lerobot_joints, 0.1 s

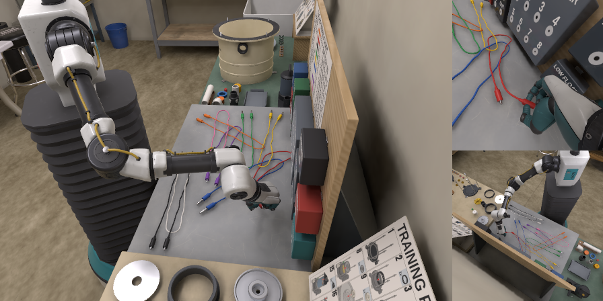R joints 1 58 77 80 -52 -25, 415 -551 823, -4 13 -99, 99 13 -2, 2, tips 18 34 106, 19 56 109, 6 46 61, -10 43 55, -22 42 50. Torso joints 379. Base. Camera 123 -1119 1583, 25 73 -64, 93 -36 -5
{"j1.pos": 1.3, "j2.pos": 57.5, "j3.pos": 76.6, "j4.pos": 79.7, "j5.pos": -52.0, "j6.pos": -24.6, "grip.pos": 2, "thumb_x.pos": 17.7, "thumb_y.pos": 33.9, "thumb_z.pos": 106.2, "index_x.pos": 18.7, "index_y.pos": 56.0, "index_z.pos": 108.8, "middle_x.pos": 6.3, "middle_y.pos": 45.9, "middle_z.pos": 61.5, "ring_x.pos": -10.0, "ring_y.pos": 43.1, "ring_z.pos": 55.2, "little_x.pos": -22.3, "little_y.pos": 42.1, "little_z.pos": 50.0, "t1.pos": 379.4, "forward.pos": 0.0, "left.pos": 0.0, "turn_left.pos": 0.0}

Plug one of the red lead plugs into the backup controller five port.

{"j1.pos": 6.3, "j2.pos": 57.5, "j3.pos": 69.8, "j4.pos": 87.7, "j5.pos": -60.4, "j6.pos": -42.0, "grip.pos": 0, "thumb_x.pos": 18.5, "thumb_y.pos": 42.2, "thumb_z.pos": 101.0, "index_x.pos": 21.6, "index_y.pos": 42.1, "index_z.pos": 99.6, "middle_x.pos": 6.3, "middle_y.pos": 44.8, "middle_z.pos": 62.5, "ring_x.pos": -10.1, "ring_y.pos": 43.3, "ring_z.pos": 55.0, "little_x.pos": -21.3, "little_y.pos": 42.1, "little_z.pos": 51.0, "t1.pos": 379.4, "forward.pos": 0.0, "left.pos": 0.0, "turn_left.pos": 0.0}
